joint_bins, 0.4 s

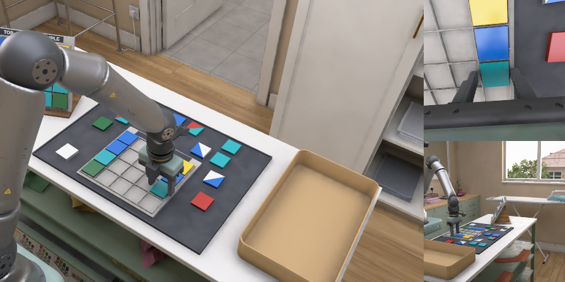R joints 0 26 -15 119 11 37 -23, 469 -96 895, 1 0 -100, 0 -100 0, 54. Torso joints 508. Base. Camera -135 -557 1818, 63 33 -70, 53 -85 7

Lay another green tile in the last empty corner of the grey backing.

113 127 128 114 124 143 147 126 128 128 128 128
